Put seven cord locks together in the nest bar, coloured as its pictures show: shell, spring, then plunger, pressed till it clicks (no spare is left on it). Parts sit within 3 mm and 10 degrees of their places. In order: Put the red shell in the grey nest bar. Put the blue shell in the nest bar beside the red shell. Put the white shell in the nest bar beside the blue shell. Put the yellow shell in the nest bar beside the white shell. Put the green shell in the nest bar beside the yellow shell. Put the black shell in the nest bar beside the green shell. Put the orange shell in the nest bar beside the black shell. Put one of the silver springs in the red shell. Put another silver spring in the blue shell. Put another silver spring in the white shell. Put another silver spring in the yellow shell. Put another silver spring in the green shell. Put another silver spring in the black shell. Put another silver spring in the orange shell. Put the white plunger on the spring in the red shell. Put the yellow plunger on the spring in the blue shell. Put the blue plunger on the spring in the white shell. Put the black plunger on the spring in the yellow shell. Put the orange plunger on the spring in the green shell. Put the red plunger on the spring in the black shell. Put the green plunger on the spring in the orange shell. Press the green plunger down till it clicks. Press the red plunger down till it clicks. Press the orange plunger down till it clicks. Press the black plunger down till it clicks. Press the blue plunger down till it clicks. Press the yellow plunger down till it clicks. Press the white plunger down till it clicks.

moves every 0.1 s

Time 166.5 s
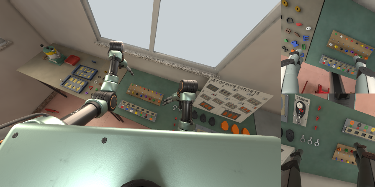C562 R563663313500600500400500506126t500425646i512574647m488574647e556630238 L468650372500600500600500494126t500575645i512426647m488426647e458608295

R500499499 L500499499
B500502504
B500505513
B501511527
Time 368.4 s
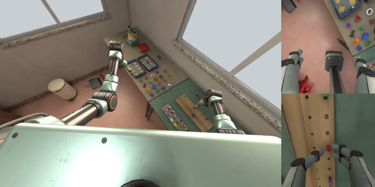C562 R629704322504600503585495552018t500482645i512517647m488516646e600618250 L468650372500600500600500494126t500575645i512426647m488426647e457608295

R499507499
R499503499
hold
hold
hold
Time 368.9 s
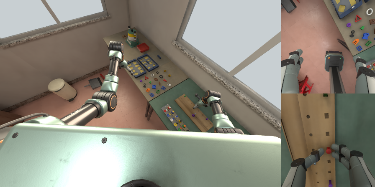C562 R629707322504600503585495552018t500482645i512517647m488516646e599618251 L468650372500600500600500494126t500575645i512426647m488426647e457608295

Rt500504500i500494499m500496500
hold
Rt500504500
Rt500504500i500495500m500496500
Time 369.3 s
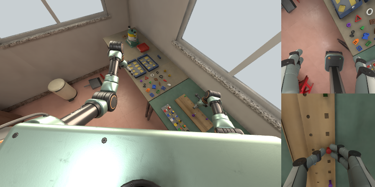C562 R629707322504600503585495552009t500486645i512511646m488513646e599618251 L468650372500600500600500494126t500575645i512426647m488426647e457608295

Rt500504500m500496500
Rt500504500i500496500m500496500
Rt500499500i500495500m500501500
Ri500495500
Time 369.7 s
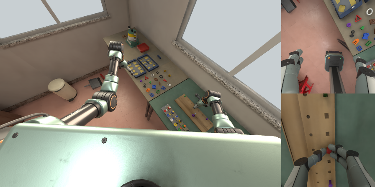C562 R629707322504600503585495552006t500487646i512508647m488512647e599618251 L468650372500600500600500494126t500575645i512426647m488426647e458608295

Rt500502499i500500499m500498499
Ri500501499
hold
hold
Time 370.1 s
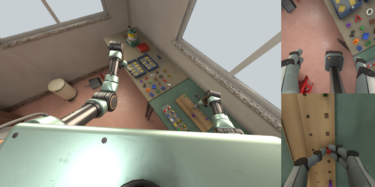C562 R629707322504600503585495552005t500487645i512509646m488512647e599618251 L468650372500600500600500494126t500575645i512426647m488426647e457608295

R499497499
R499494499
R499490499
R499485499
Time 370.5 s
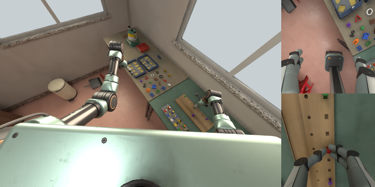C562 R629704322504600503585495552005t500487645i512509646m488512647e600618250 L468650372500600500600500494126t500575645i512426647m488426647e457608295

R497482493
R492479485
R485483474500501500500
R479490463
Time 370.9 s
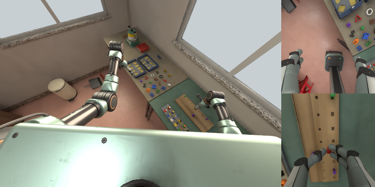C562 R626698317505600503585494552005t500488645i512509646m488512647e603618240 L468650372500600500600500494126t500575645i512426647m488426647e457608294

R474496454500501500500
R473499452500501500500
R473500453
R474500454500501500500
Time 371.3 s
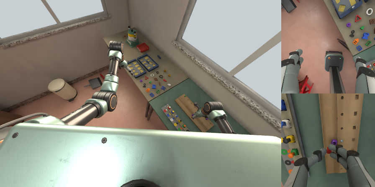C562 R615697299505600503586494551005t500488645i512509646m488512647e606615221 L468650372500600500600500494126t500575645i512426647m488426647e457608295

R473499453500502500500
R473499453
R475500455500501501500
R479500462
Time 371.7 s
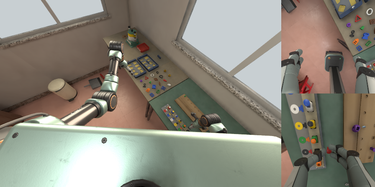C562 R603697278505600503587494549005t500488645i512509646m488512647e606609204 L468650372500600500600500494126t500575645i512426647m488426647e458608295

R483501470
R487502478
R492503487
R495503493499501500500
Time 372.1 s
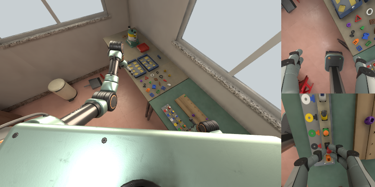C562 R599698270505600503587494549005t500488645i512509646m488512647e604606197 L468650372500600500600500494126t500575645i512426647m488426647e458608295

R498501497
R499500498500500500500
hold
hold
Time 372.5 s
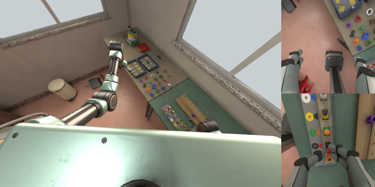C562 R598699269505600503587495549005t500488645i512509646m488512647e603607196 L468650372500600500600500494126t500575645i512426647m488426647e457608295

hold
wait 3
R499501499
R499504499
R500506499
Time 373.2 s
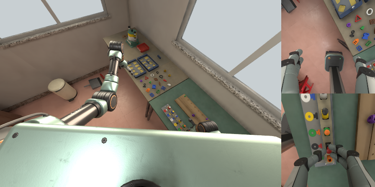C562 R598700269505600503587495549005t500488645i512509646m488512647e602607196 L468650372500600500600500494126t500575645i512426647m488426647e457608295

R500506499
R499504499
R499502499
hold
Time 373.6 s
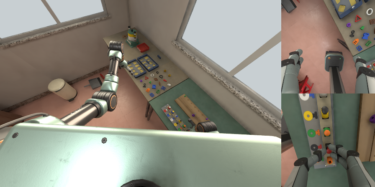C562 R598702269505600503587495549005t500488645i512509646m488512647e601609196 L468650372500600500600500494126t500575645i512426647m488426647e458608295

hold
hold
Rt500501500m500499500
Rt500501500m500499500
Rt500498500i500502500m500502500
